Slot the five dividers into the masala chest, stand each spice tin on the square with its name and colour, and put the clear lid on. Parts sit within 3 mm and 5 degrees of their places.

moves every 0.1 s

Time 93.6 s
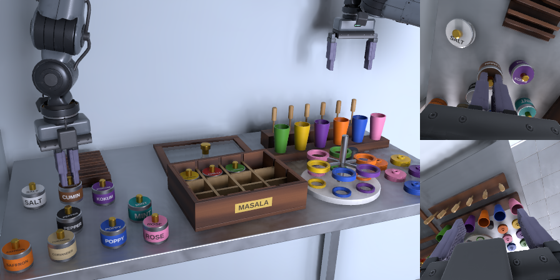C521 R590568551500600500600500508094e652538491 L426604452500600500588500548012e450461455

L514455505
L530466510
L544481514500499500500e503473499
L552493516e502486497
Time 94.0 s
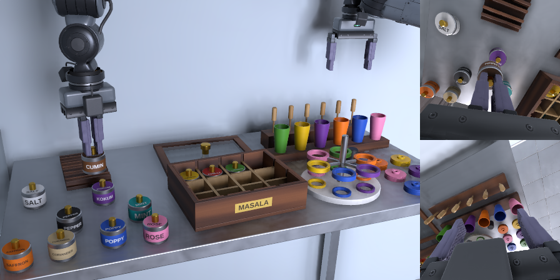C521 R590568551500600500600500508094e652538491 L438589456500600500587500549012e450444456

L552498516e500495501
L552499517e500502500
L553501516500499499500e499505500
L553501516
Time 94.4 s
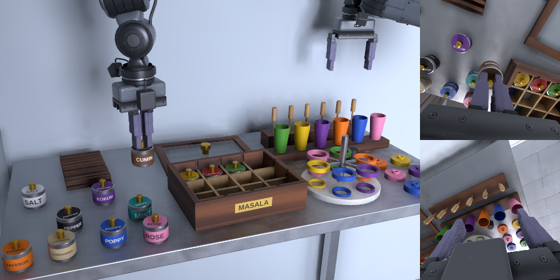C521 R590568550500600500600500508094e652538491 L464588464500600500587500550012e450444456

L552500516
L553500517
L553500517500499500500
L552500517
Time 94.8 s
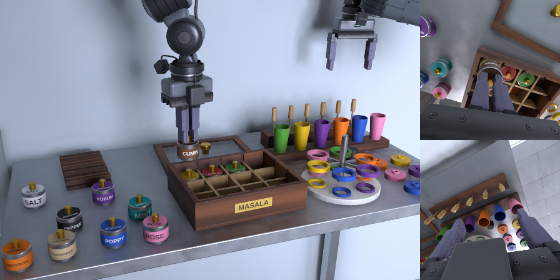C521 R590568551500600500600500508094e652537491 L484588471500600500586500550012e449452456

L552500516
L552500517
L552500517500499500500
L552500517
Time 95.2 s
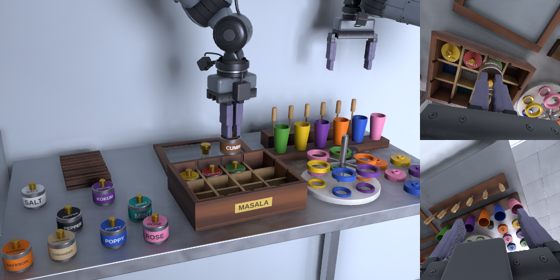C521 R590568550500600500600500508094e652537491 L510588480500600500586500551012e450469458

L549501515
L534508511
L519513506
L508510502
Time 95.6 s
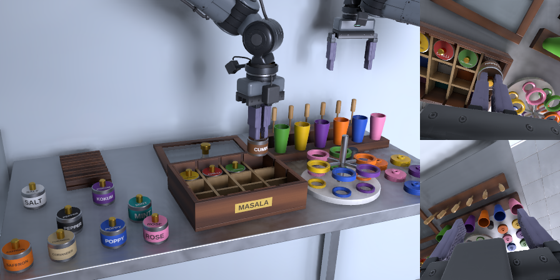C521 R590568551500600500600500508094e652537491 L523592484500600500586500551012e456488461

L502503500500499500500
hold
hold
L500514500
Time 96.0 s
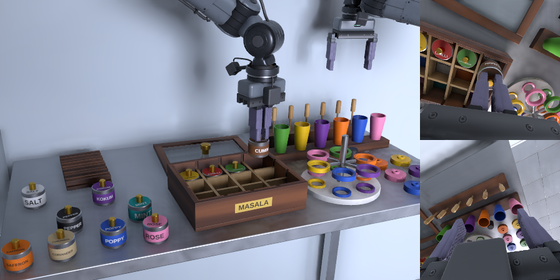C521 R590568551500600500600500508094e652537491 L523593484500600500585500552012e456489461

L500528500
L501532500
L500528501
L499519501e503509503
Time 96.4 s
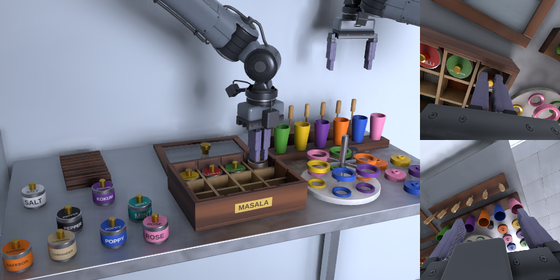C521 R590568550500600500600500508094e652537491 L523606484500600500585500552012e459495461

L500510500500500499510
L499503500500500500507
L500502499
hold
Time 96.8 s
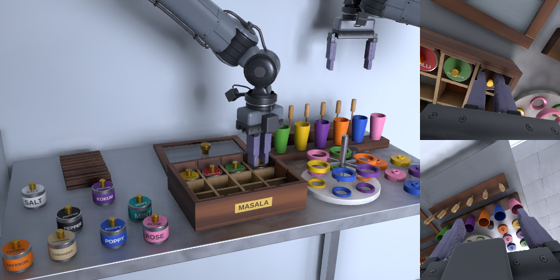C521 R590568551500600500600500508094e652538491 L523608484500600500585500552018e460496462

L500501500
hold
hold
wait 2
L500487500500500500513
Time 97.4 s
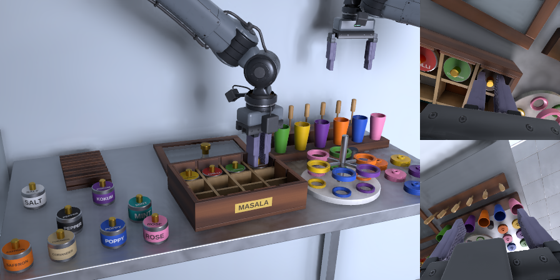C521 R590568551500600500600500508094e652538491 L523608484500600500585500552019e460496462

L497474498
L486472489
L474477479
L466487471
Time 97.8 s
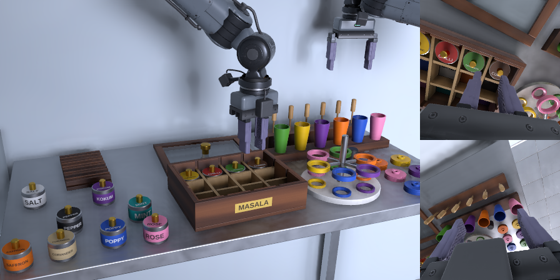C521 R590568551500600500600500508094e652538491 L518597479500600500585500552032e454484459

L461496468500499499500
L460500467
L460500467
L460500467
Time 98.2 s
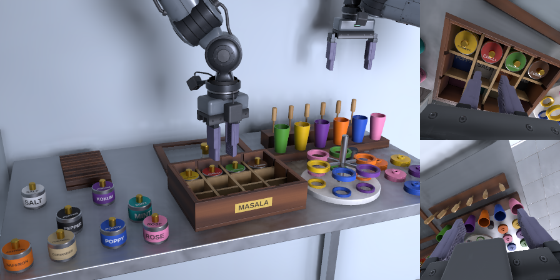C521 R590568550500600500600500508094e652538491 L501596465501600500585500553032e450466455

L459500467500499500500
L460500467
L461500467
L460500466
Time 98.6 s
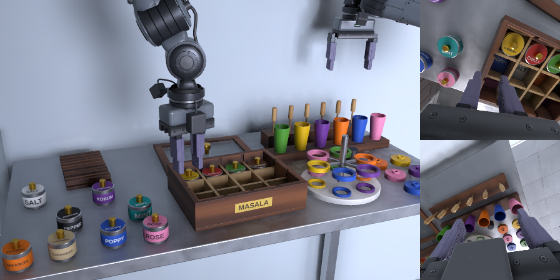C521 R590568550500600500600500508094e652538491 L483596450501600500585499553032e449457455

L460500466500499501500
L460500467
L461500468
L461500468500499500500
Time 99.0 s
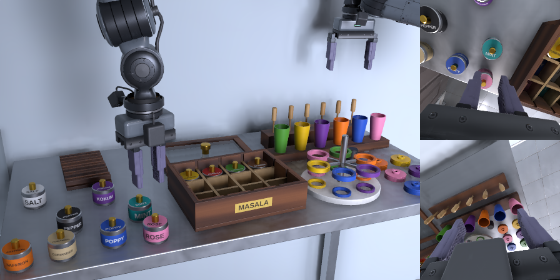C521 R590568551500600500600500508094e652538491 L465596435500600500584500554032e449455454

L463501469
L473505476
L483509485
L492507493
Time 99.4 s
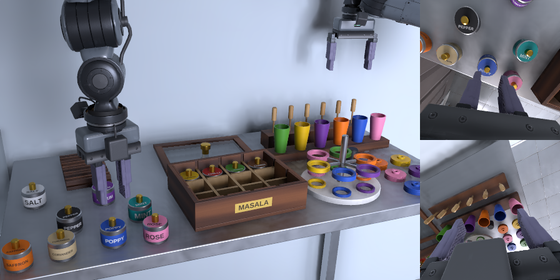C521 R590568550500600500600500508094e652538491 L453598424500600500584500555032e450458453

hold
hold
hold
L500514501500500500496
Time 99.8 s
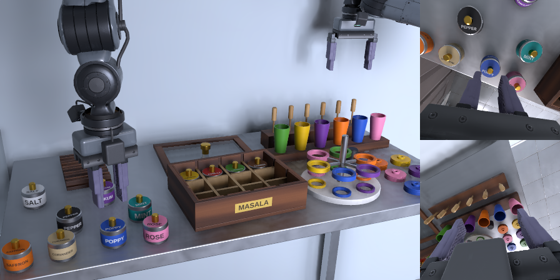C521 R590568551500600500600500508094e652538491 L452599424500600500584500555032e450459453

L500526501
L501527500
L500520499
L500511500
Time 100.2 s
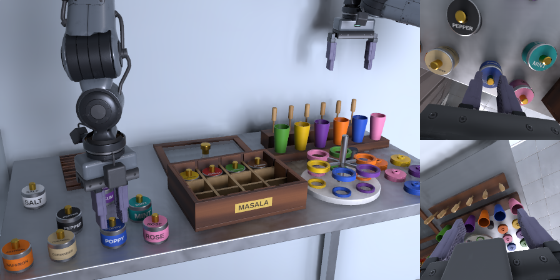C521 R590568550500600500600500508094e652538491 L452610424500600500584500555028e451468450

L500504501
hold
L500500500500500500472
hold
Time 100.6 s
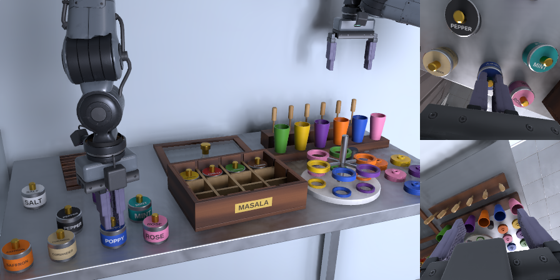C521 R590568551500600500600500508094e652538491 L452610424500600500584500555012e451469450

hold
hold
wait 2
L500487500500499500500
L500473501
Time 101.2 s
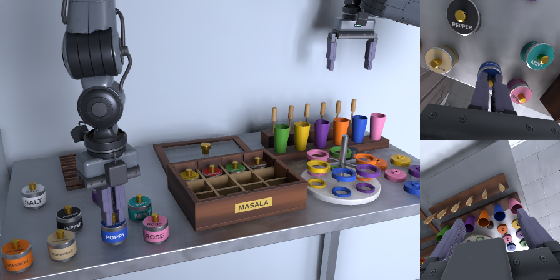C521 R590568550500600500600500508094e652538491 L453606424500600500583500555012e451467450

L502461503
L508457507500499500500
L520465516
L531478526500499499500
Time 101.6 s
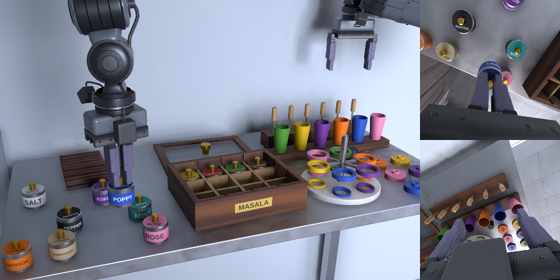C521 R590568550500600500600500508094e652538491 L459590429500600500583500556012e449452455

L538490532500499499500
L539497533500499500500
L539500533
L540500533500499500500
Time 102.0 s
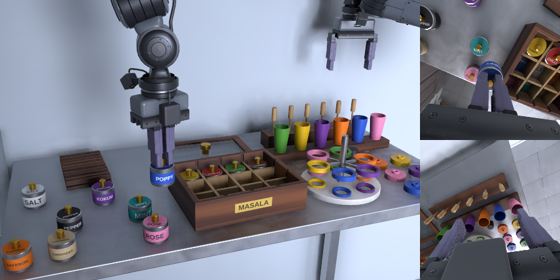C521 R590568551500600500600500508094e652538491 L476589444500600500582500557012e450448457

L538500533
L535501530500499499500
L525508521
L514514511
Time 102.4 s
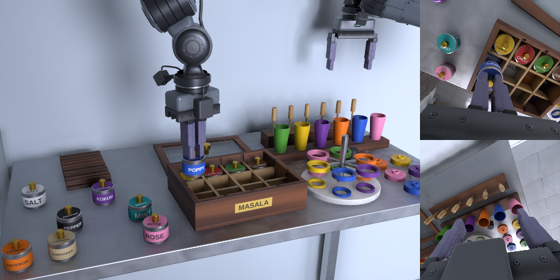C521 R590568551500600500600500508094e652538491 L489591455501600500581500558012e449453456

L506510505500499500500
hold
hold
hold
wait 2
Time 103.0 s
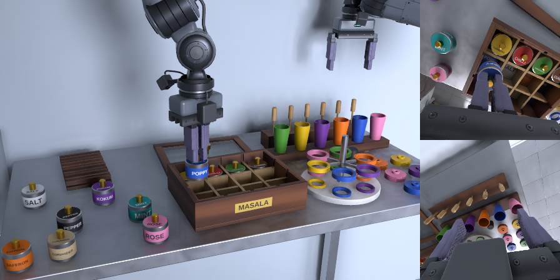C521 R590568551500600500600500508094e652538491 L489593456500600500581500559012e449456456

L500514500
L500528500
L502532500
L500527500
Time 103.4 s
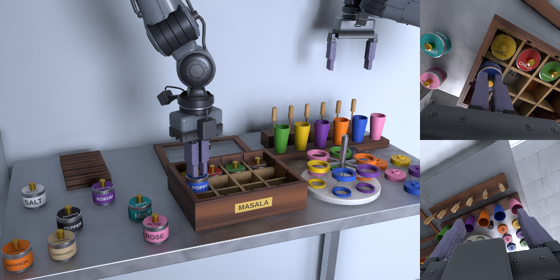C521 R590568550500600500600500508094e652538491 L489602456501600500581500559012e450466454

L499518500
L500510500500500500510
L500504500500500501507
L500502500
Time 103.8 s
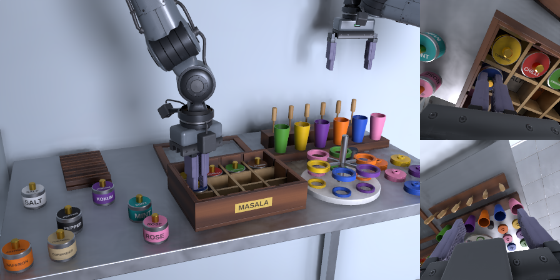C521 R590568551500600500600500508094e652538491 L489608456500600500581500559012e451471453

hold
hold
hold
hold
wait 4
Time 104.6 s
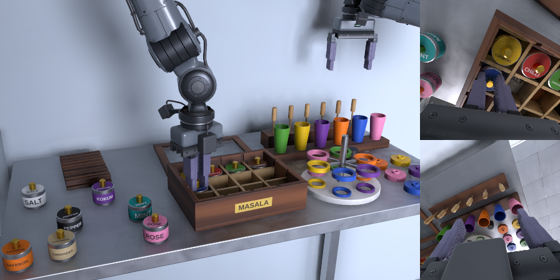C521 R590568551500600500600500508094e652538491 L489608456500600500581501559019e451471453

L499486500500500500513
L496473500500501500500
L481471501
L465477501500502499500
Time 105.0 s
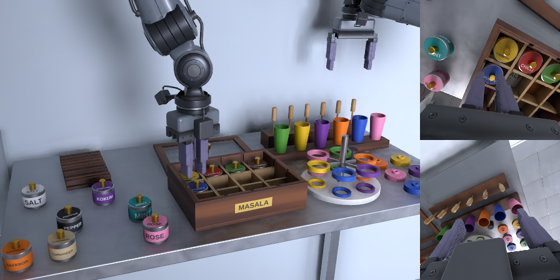C521 R590568551500600500600500508094e652538491 L486599456500600500581501558030e450461455

L453487501
L448496501500502500500
L447500502500503500500
L446501502
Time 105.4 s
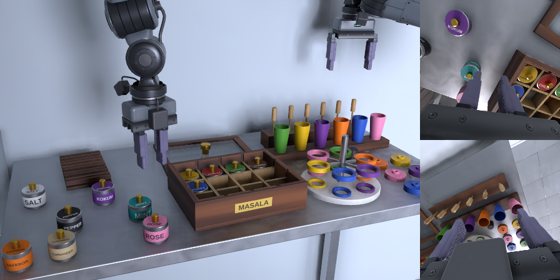C521 R590568550500600500600500508094e652538491 L464596456500600500583500555032e449451457

L445500502500502500500
L446500502500502500500
L446500502500502500500
L447500502500502501500
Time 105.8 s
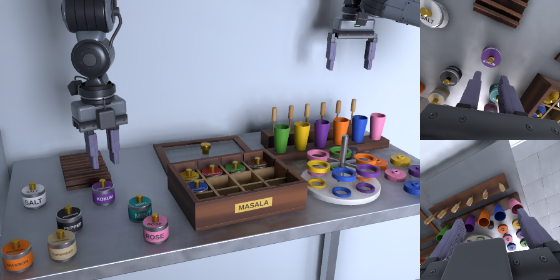C521 R590568551500600500600500508094e652538491 L443596457501600500585500553032e449451457

L446500501500502501500
L446500501500502500500
L448500502500503500500
L450501502
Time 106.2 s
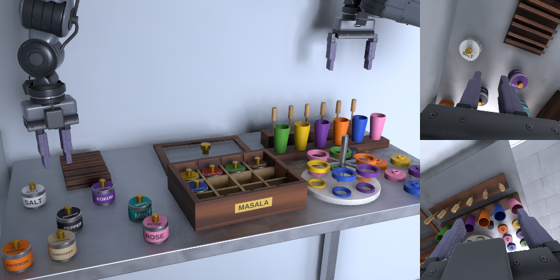C521 R590568550500600500600500508094e652538491 L416596457501600500587500550032e449457456

L462505501500502501500
L476509501500502501500
L489507500
L496502500
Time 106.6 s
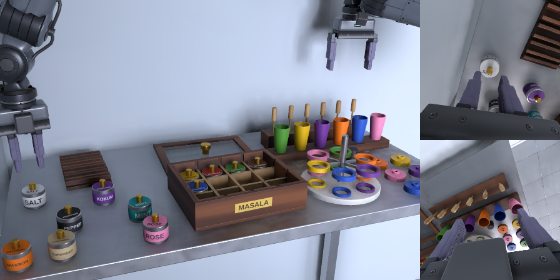C521 R590568550500600500600500508094e652538491 L404598458500600500588500548032e450466455

L499500500
hold
L501503500500500500496
L500513500
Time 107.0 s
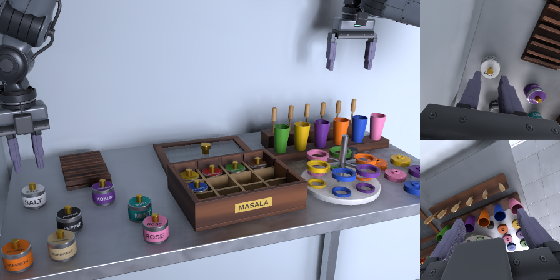C521 R590568551500600500600500508094e652538491 L404599458500600500588500548032e450466455

L500524500
L501527500
L500521500
L499511500
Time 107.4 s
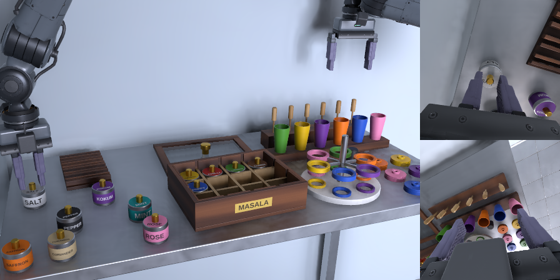C521 R590568550500600500600500508094e652538491 L404609458500600500588500548028e453478454

hold
L500500500
L500500500500500500472
hold
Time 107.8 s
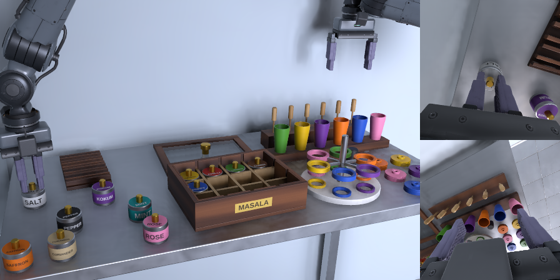C521 R590568551500600500600500508094e652538491 L404610458500600500588500548014e453479454

hold
hold
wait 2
L500487500
L501472500
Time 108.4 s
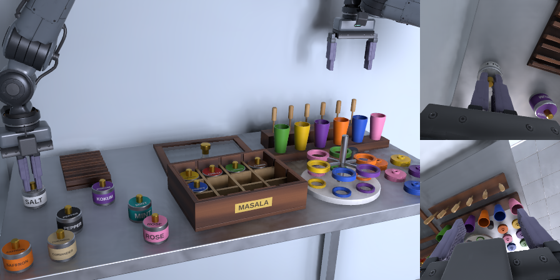C521 R590568550500600500600500508094e652538491 L405608458500600500588500548012e452477454

L503459500500499500500
L512455501
L528465501500498499500
L543479500e500461504
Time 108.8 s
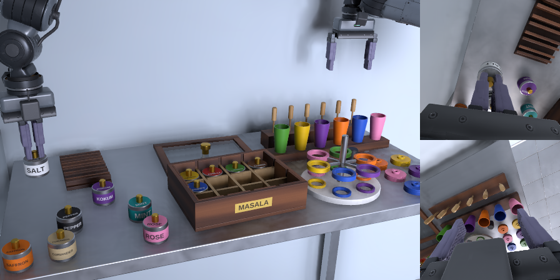C521 R590568551500600500600500508094e652538491 L408592458499600500587501549012e449454457

L552492501500498500500e502471500
L553498501
L554500500500499499500
L553500501500499499500
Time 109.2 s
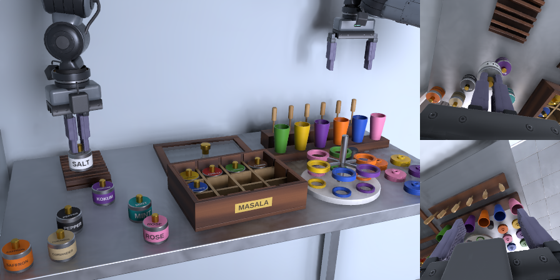C521 R590568551500600500600500508094e652538491 L433589458499600500586501551012e450444457

L554500502500498499500
L554500502
L553500501500499500500
L553500501500499500500
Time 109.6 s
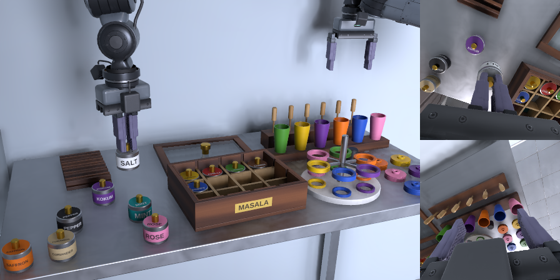C521 R590568551500600500600500508094e652538491 L454589459500600500585500553012e450443458

L553500502500498499500
L553500502
L553500501500499500500
L553500500500499500500
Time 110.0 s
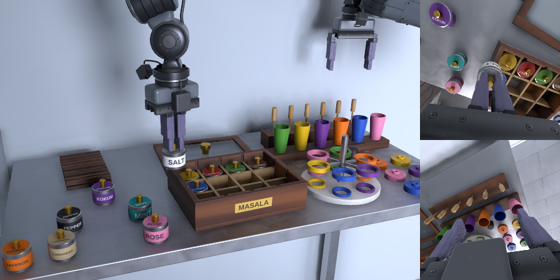C521 R590568551500600500600500508094e652538491 L481588460500600500584500555012e450449457

L552500501500498500500
L548501501
L534508500500499499500
L519514500
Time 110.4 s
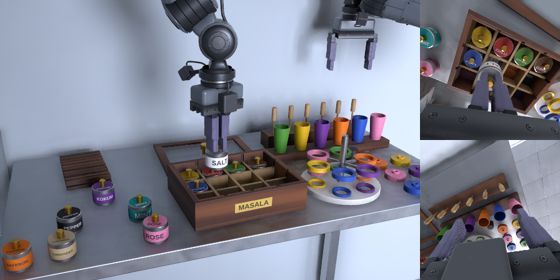C521 R590568551500600500600500508094e652538491 L500590461500600500582500557012e449460455

L508510500
hold
hold
hold
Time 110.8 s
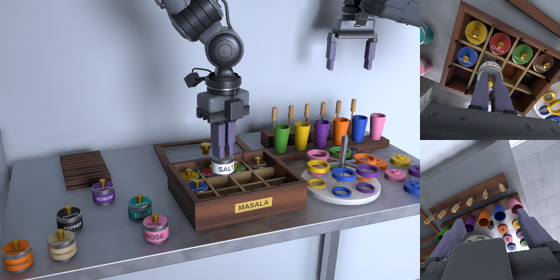C521 R590568551500600500600500508094e652538491 L503593461501600500582500557012e450464455

L500514500500499501500
L499527501
L500531501
L499528501
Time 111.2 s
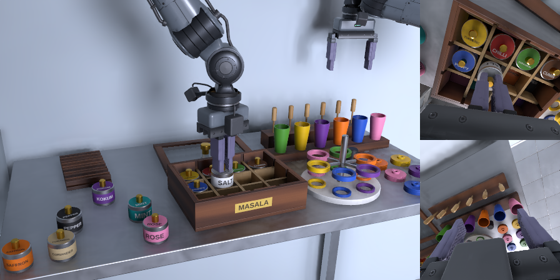C521 R590568550500600500600500508094e652538491 L502602461500600500582500557012e451473454

L500519500
L500510500500500500510
L499504500500500500507
hold
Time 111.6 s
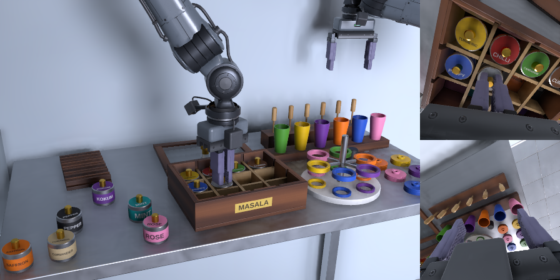C521 R590568551500600500600500508094e652538491 L502608461500600500582500558012e452477453

hold
hold
L500501500
hold
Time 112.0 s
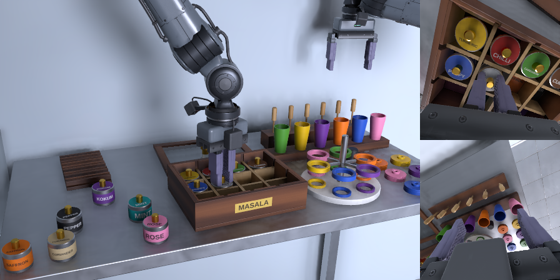C521 R590568550500600500600500508094e652538491 L502608461500600500582500557019e453478453

hold
hold
L500485500500501500513
L497472498
L482472490500502500500
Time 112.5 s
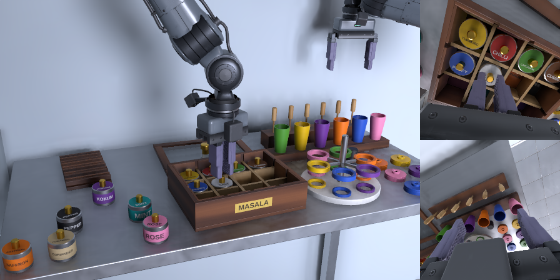C521 R590568551500600500600500508094e652538491 L502602461500600500582500557019e451472454

L469478480500503500500
L459487474500504500500
L455496472500504500500
L454500471500504500500
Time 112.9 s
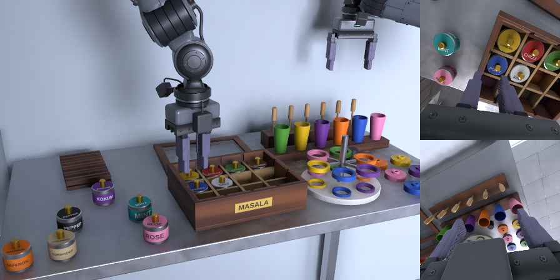C521 R590568551500600500600500508094e652538491 L488596452500600500585500553032e449458455

L453500471500504500500
L453500472501504500500
L454500471500504500500
L454500471500504500500
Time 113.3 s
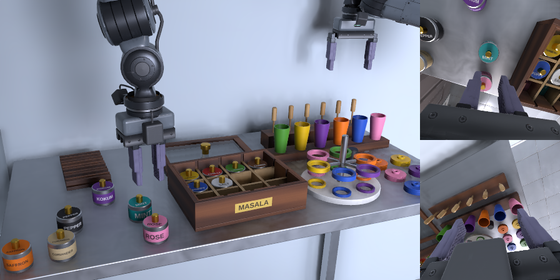C521 R590568550500600500600500508094e652538491 L465596437500600500588500547032e449454455

L453500472500504500500
L453500470500504500500
L453500471500504500500
L454500471500504500500
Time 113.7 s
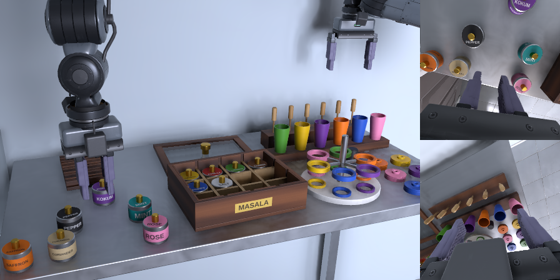C521 R590568550500600500600500508094e652538491 L444596424501600500591500541032e449457454

L454500472500504501500
L455500471500504501500
L457501473500504500500
L466505479500504500500
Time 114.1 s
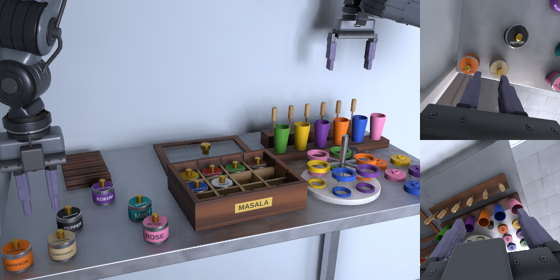C521 R590568551500600500600500508094e652538491 L426596413500600500593500536032e451466449

L478509487500504501500
L489507494
L496503498500501501500
L499500500
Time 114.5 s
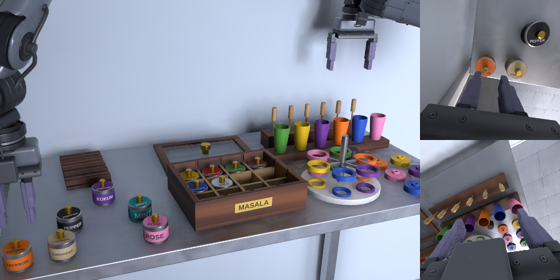C521 R590568551500600500600500508094e652538491 L418598408500600500595500532032e452472445

hold
L499502500500500501496
L495513499499500503500
L492523498498500504500
